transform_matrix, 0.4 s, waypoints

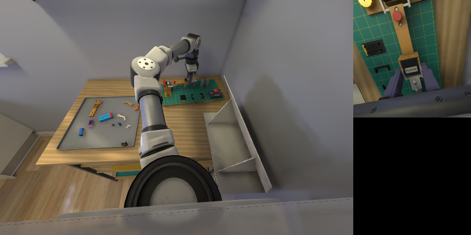R 886 -124 93, 1 0 -100, 100 8 0, 37. Base. Head -3 54. Camera 241 -4 573, 58 -3 -81, -6 -100 0
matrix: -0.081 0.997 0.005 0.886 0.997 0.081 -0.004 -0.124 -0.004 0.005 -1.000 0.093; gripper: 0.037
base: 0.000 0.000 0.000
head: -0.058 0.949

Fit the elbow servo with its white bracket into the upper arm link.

matrix: -0.081 0.997 0.000 0.886 0.997 0.081 -0.004 -0.124 -0.004 -0.001 -1.000 0.075; gripper: 0.000
